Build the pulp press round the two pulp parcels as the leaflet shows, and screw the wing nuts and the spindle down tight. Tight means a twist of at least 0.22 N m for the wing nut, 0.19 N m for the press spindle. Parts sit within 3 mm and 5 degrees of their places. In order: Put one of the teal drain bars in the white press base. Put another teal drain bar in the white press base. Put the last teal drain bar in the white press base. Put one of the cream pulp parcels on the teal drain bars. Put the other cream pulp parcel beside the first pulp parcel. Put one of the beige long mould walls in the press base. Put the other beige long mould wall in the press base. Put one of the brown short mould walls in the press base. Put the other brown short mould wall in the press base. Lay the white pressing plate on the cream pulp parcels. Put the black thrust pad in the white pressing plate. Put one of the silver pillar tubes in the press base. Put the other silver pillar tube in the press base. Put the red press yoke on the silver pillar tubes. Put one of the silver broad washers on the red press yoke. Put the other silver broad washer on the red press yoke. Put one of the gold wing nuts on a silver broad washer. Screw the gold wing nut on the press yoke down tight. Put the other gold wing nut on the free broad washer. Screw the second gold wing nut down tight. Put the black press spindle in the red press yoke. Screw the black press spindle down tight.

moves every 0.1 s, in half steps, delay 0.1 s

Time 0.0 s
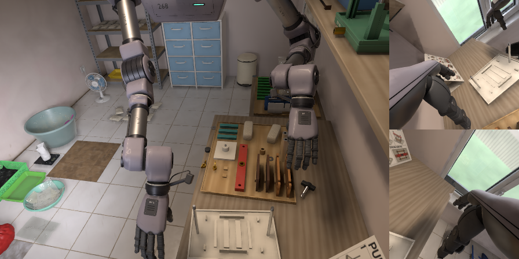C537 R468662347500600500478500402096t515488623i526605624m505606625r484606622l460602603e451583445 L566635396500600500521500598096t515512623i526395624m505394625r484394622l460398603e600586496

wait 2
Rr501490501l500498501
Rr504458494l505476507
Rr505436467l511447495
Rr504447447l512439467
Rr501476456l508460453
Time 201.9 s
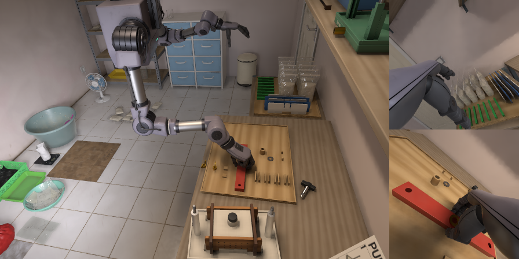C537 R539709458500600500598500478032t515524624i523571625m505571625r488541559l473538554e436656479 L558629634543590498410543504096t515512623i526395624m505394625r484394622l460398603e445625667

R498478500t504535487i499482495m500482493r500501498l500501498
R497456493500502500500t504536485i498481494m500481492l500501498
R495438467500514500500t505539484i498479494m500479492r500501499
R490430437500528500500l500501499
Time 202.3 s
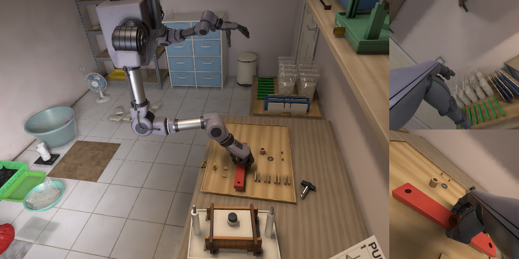C537 R538704457500600500597500477032t515524624i523571625m505571625r488542556l472539552e435656478 L558629634543591498410543504096t515512623i526395624m505394625r484394622l460398603e445625667

R482428414500538500500
R478430401500544500500
R477434399500546502500
R477432397498548500500
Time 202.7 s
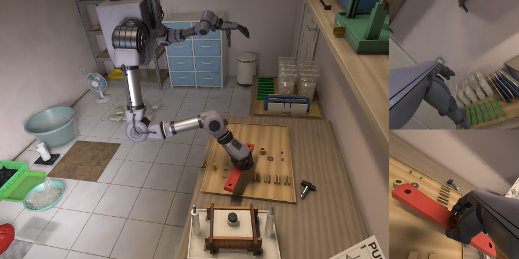C537 R534690439500600501587500450032t515524624i523570625m505571625r488543556l472540551e433653463 L558629634543590498410543504096t515512623i526395624m505394625r484394622l460398603e445625667

R477432397498548500500
R475430394500548500500
R477430397500548502500
R477432397498548502500
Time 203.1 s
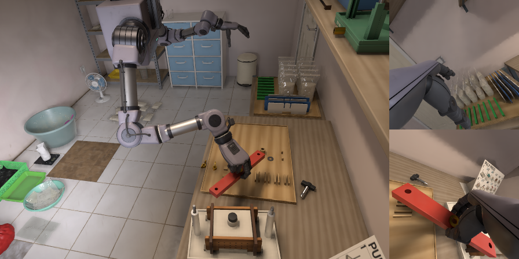C537 R529676417500600501564500423032t515524624i523570625m505570625r488543556l472540551e432643441 L558629634543590498410543504096t515512623i526395624m505394625r484394622l460398603e445625667

R477434397498548500500
R475434396500548500500
R474440390500550502500
R476454388500550502500
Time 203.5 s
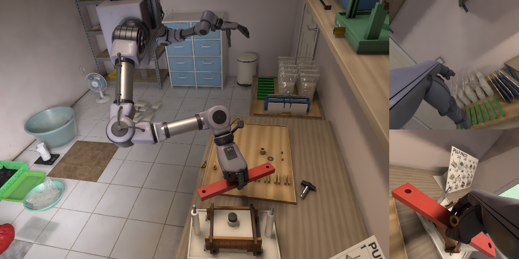C537 R524663395500600500533500406032t515524624i523570625m505570625r488543556l472540551e433624421 L558629634543590498410543504096t515512623i526395624m505394625r484394622l460398603e445625667

R475482394500550500500
R476506405498544500500
R481518430498532502500
R491516460498518502500
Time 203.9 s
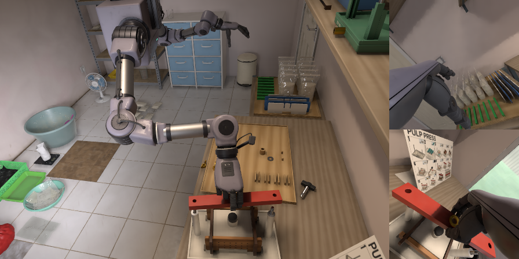C537 R520661373500600501499501400032t515524624i523570625m505570625r488543556l472540551e437615415 L558629634543590498410543504096t515512623i526395624m505394625r484394622l460398603e445625667

R497512481498510500500
R500506490
R499500494500502500500
hold
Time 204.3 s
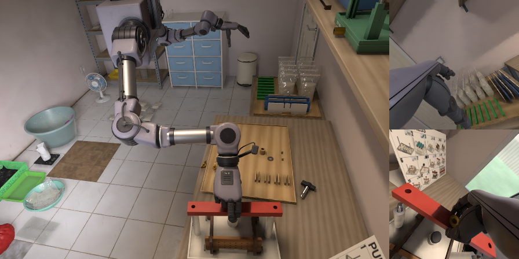C537 R519663369500600500493500400032t515524624i523570625m505570625r488543556l472540551e440619417 L558629634543590498410543504096t515512623i526395624m505394625r484394622l460398603e445625667

hold
R502498500498500500500
hold
R500496498
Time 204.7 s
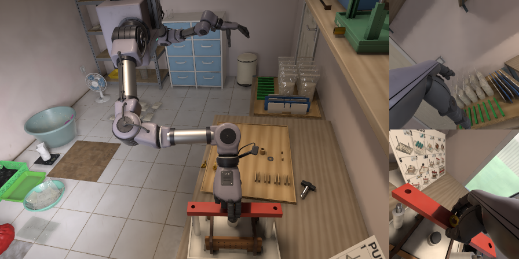C537 R519663369500600500492500400032t515524624i523570625m505570625r488543556l472540551e441619417 L558629634543590498410543504096t515512623i526395624m505394625r484394622l460398603e445625667

hold
R500496498
hold
hold
hold
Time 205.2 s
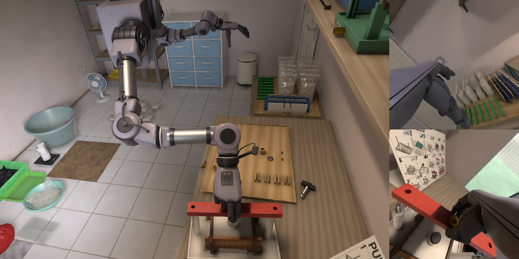C537 R519663369500600500492500400032t515524624i523570625m505570625r488543556l472540551e441619417 L558629634543590498410543504096t515512623i526395624m505394625r484394622l460398603e445625667

hold
hold
R501498508
R501498518500502498500
R502500525
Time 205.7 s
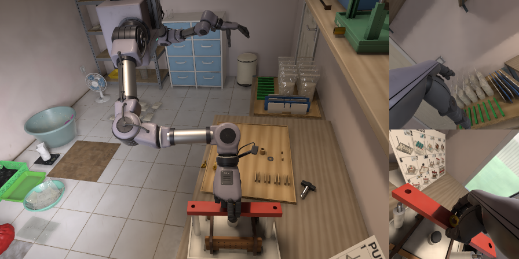C537 R519664370500600500492500400032t515524624i523570625m505570625r488543556l472540551e440619417 L558629634543590498410543504096t515512623i526395624m505394625r484394622l460398603e445625667

R500500522
R501502516
R501502508
R502502502
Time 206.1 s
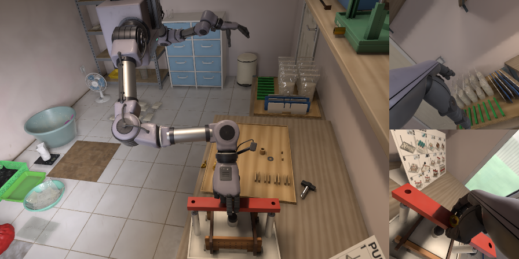C537 R519665374501600500491500400032t515524624i523570625m505570625r488543556l472540551e439621418 L558629634543590498410543504096t515512623i526395624m505394625r484394622l460398603e445625667

R502502500
hold
R500500500
R500498500500502498500t506540484m500481493
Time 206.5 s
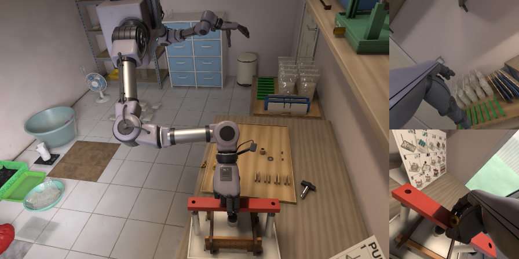C537 R519666375501600500491500400032t515524624i523570625m505570625r488543556l472540551e440622419 L558629634543590498410543504096t515512623i526395624m505394625r484394622l460398603e445625667

hold
R502496498500500500500
R503498496
hold
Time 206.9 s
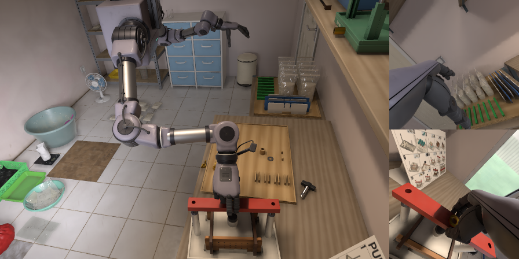C537 R519666375501600500491500400032t515524624i523570625m505571626r488543556l472540551e440622419 L558629634543590498410543504096t515512623i526395624m505394625r484394622l460398603e445625667

R499498496
R498498498
R498498500
hold
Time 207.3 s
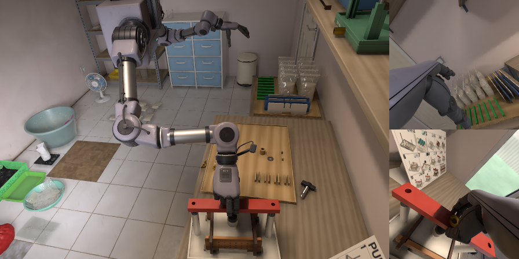C537 R519666375501600500491500400032t515524624i523570625m505571626r488543556l472540551e439622419 L558629634543590498410543504096t515512623i526395624m505394625r484394622l460398603e445625667

R502496498
R504496499
hold
hold
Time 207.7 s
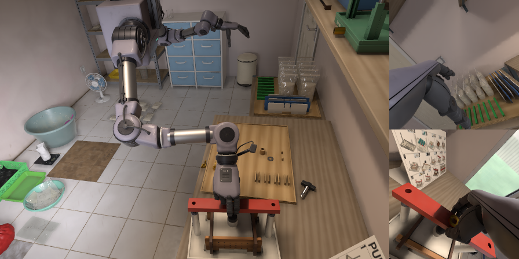C537 R519667375501600500491500400032t515524624i523570625m505571626r488543556l472540551e440623420 L558629634543590498410543504096t515512623i526395624m505394625r484394622l460398603e445625667

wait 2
R500500500
R500504500500500502500
R500506500
R500504498
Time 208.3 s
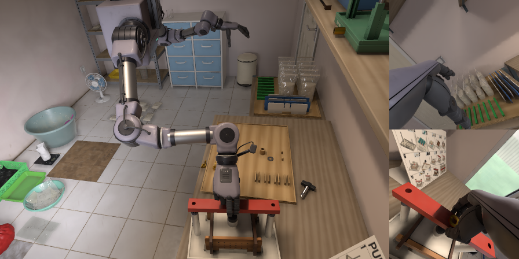C537 R519667375501600500491500400032t515524624i523570625m505571626r488543556l472540551e440624420 L558629634543590498410543504096t515512623i526395624m505394625r484394622l460398603e445625667

R500504498
hold
R502500500
R502498500
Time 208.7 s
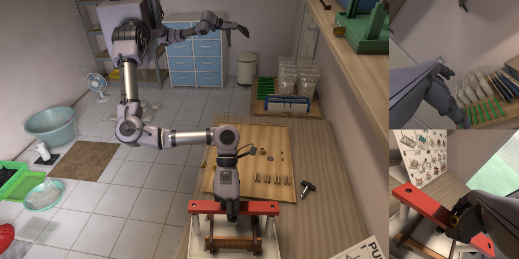C537 R519669375500600500491500400032t515524624i523571625m505571626r488543556l472540551e440625421 L558629634543590498410543504096t515512623i526395624m505394625r484394622l460398603e445625667

R502498500
R502498498
R501498496
hold
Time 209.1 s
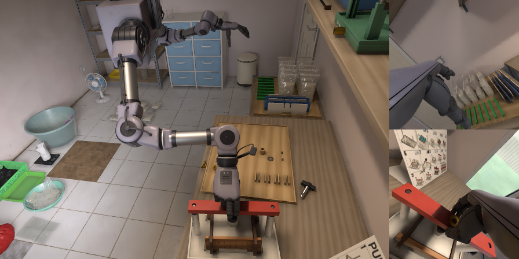C537 R519670375500600500491500400032t515524624i523571625m505571626r488543556l472540551e441625422 L558629634543590498410543504096t515512623i526395624m505394625r484394622l460398603e445625667

R498498498
R498498500
R500500500
R502502500
